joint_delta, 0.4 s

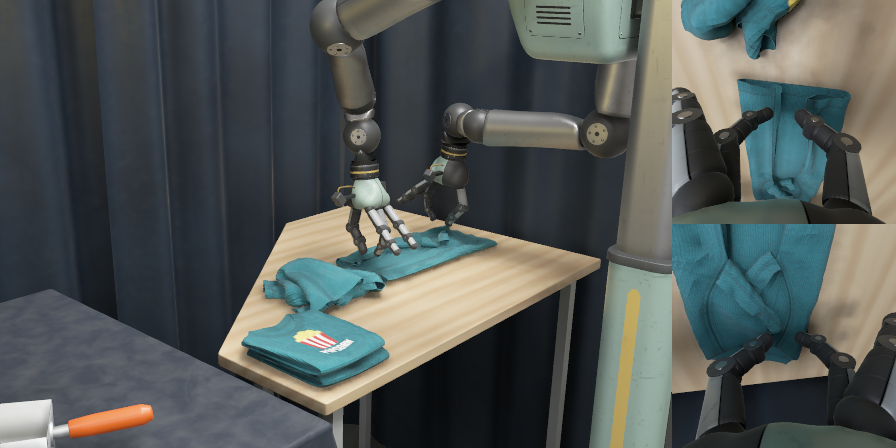R joints -2 -4 0 94 23 -83 -27, 480 -239 810, 15 1 -99, 99 7 15, 24, tips 0 -22 145, 23 102 129, 0 20 147, -23 102 129. L joints 68 5 -114 64 -63 -2 -35, 467 43 806, -14 3 -99, 98 -11 -15, 24, tips 0 22 145, 23 -98 133, 0 -20 147, -23 -102 129. Torso joints 895. Base. Camera -560 1345 1353, 63 -73 -29, -76 -66 1

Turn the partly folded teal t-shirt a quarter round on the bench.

R476497521530509507507499t500500500i500500500m500500500r500500500 L499504505521491498512499t500500500i500496496m500500500r500500500 B500500500
